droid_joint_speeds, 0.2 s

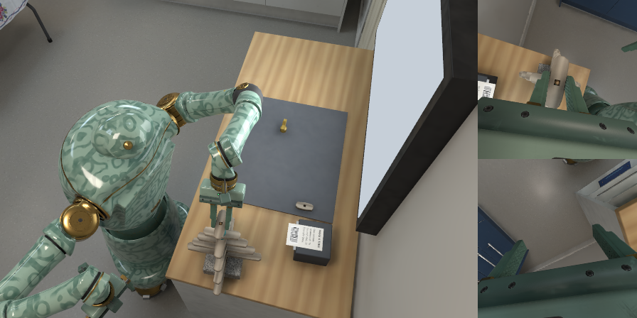R joints 78 97 -34 140 159 -130 100, 338 -367 121, 0 0 -100, 9 100 0, 110. L joints 139 14 -81 86 -93 93 -19, 516 -70 294, 17 -47 -87, -94 -34 0, 27. Torso joints 146. Base. Camera 770 -401 1239, -28 47 -84, 87 49 -1

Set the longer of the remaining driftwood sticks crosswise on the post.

[0.00, 0.00, 0.00, 0.00, 0.00, 0.00, 0.00, 0.00, -0.02, 0.02, 0.00, 0.05, -0.01, -0.02, 0.04, 1.00, 0.000, 0.000, 0.000, 0.00]
